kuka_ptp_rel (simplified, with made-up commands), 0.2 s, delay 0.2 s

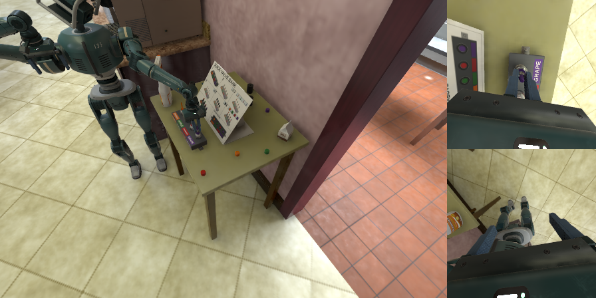R joints 133 43 -85 118 -45 103 -98, 279 -139 360, -1 0 -100, 0 -100 0, 110. L joints 100 1 120 50 73 64 134, 631 448 97, 26 2 -97, 4 -100 -1, 13. Torso joints 493. Base. Camera 1412 316 907, -59 21 -78, 33 94 1

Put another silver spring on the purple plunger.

L: GRIP(24.4)
